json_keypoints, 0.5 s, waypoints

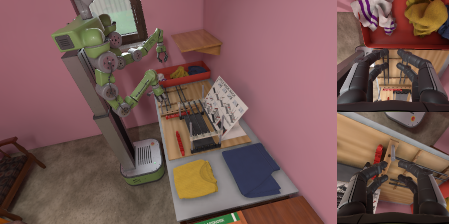R 348 -26 170, 17 7 -98, -38 92 0, 23, tips 18 -19 146, 18 19 147, -18 19 146, -18 -19 146. L 445 463 292, 0 0 -100, 100 0 0, 18, tips 18 17 147, 18 -17 146, -18 -17 146, -18 17 146. Base. Camera 323 -1078 952, 4 75 -66, 98 -17 -13
{"right": {"points": [327.5, -33.6, 288.4, 355.8, -45.3, 170.4, 339.5, -5.8, 170.3], "thumb": [18.4, -19.3, 146.1], "index": [18.4, 19.4, 146.5], "middle": [-18.4, 19.3, 146.4], "ring": [-18.4, -19.5, 146.4]}, "left": {"points": [444.9, 463.1, 412.4, 464.2, 462.7, 292.5, 426.5, 462.8, 292.3], "thumb": [18.4, 16.9, 146.5], "index": [18.4, -16.8, 146.4], "middle": [-18.4, -17.2, 146.3], "ring": [-18.4, 17.1, 146.4]}, "base": [0.0, 0.0, 0.000]}

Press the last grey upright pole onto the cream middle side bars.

{"right": {"points": [328.1, -33.5, 265.6, 354.0, -44.2, 146.9, 337.9, -4.5, 147.6], "thumb": [18.4, -19.2, 146.1], "index": [18.4, 19.5, 147.1], "middle": [-18.4, 19.4, 146.3], "ring": [-18.4, -19.5, 146.3]}, "left": {"points": [445.2, 463.0, 412.4, 463.9, 462.7, 292.5, 427.0, 463.1, 292.4], "thumb": [18.4, 16.1, 146.5], "index": [18.4, -16.6, 146.4], "middle": [-18.4, -16.6, 146.3], "ring": [-18.4, 17.2, 146.4]}, "base": [0.5, -0.3, 0.000]}
